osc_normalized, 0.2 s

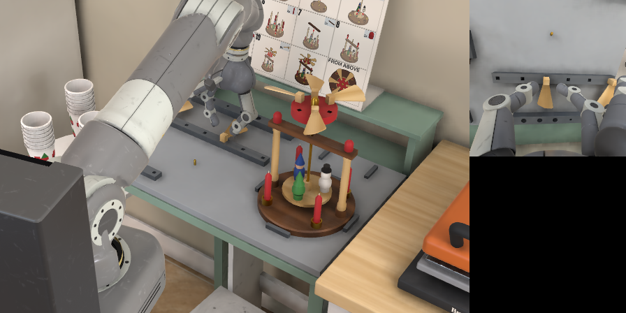R 757 38 84, -7 9 -99, 26 96 7, 33, tips 0 -30 176, 30 124 157, 0 27 178, -30 124 157. Camera -658 -502 1095, 76 28 -59, 35 -94 2

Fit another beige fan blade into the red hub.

[0.000, 0.006, -0.006, 0.000, 0.000, 0.000, 0.56, 0.000, 0.000, 0.000, 0.000, 0.000, 0.000, 0.000, 0.000, 0.000, 0.000, 0.000, 0.000]
